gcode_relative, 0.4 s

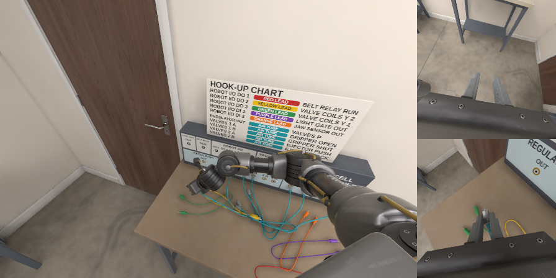R 578 -134 966, 53 22 -82, 38 -93 0, 15. L 119 643 1042, 47 50 -73, 73 -68 0, 30. Base. Head -21 40. Camera 129 -31 1628, 71 -28 -64, -36 -93 0

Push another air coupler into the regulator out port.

T1 G91 G1 X41.0 Y-18.8 Z5.1 A-0.3 B0.1 C-22.8 S0.0
